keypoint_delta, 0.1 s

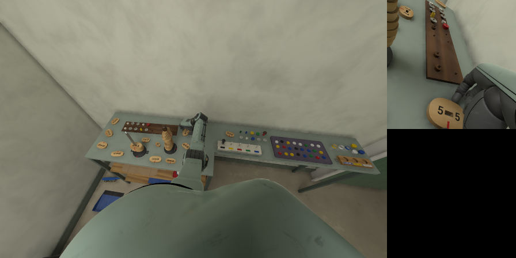R -60 876 623, -1 100 1, -80 -1 60, 32, tips 20 22 139, 20 92 142, 8 53 81, -13 49 73. Base. Head -40 54. Camera 887, 0 80 60, 100 0 0

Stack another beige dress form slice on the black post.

R500513499499499500506500494t500502500i500497499m500500497r500501498 B500500500
